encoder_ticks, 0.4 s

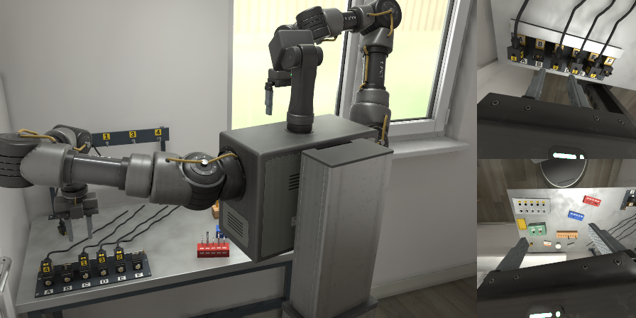R joints 159 26 -97 126 -64 63 -158, 285 -138 477, 0 0 -100, 0 100 0, 110. L joints 118 68 -123 117 -79 5 -56, 414 468 148, 1 0 -100, -21 -98 0, 40. Torso joints 726. Base. Camera -702 637 806, 79 -49 -37, -52 -85 2
3852,2342,949,3480,1321,2763,254,110,3388,2825,651,3376,1144,2110,1409,40,726,0,0,2048

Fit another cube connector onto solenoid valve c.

3852,2342,949,3480,1320,2763,253,110,3451,2815,610,3374,1139,2150,1409,40,725,0,0,2048
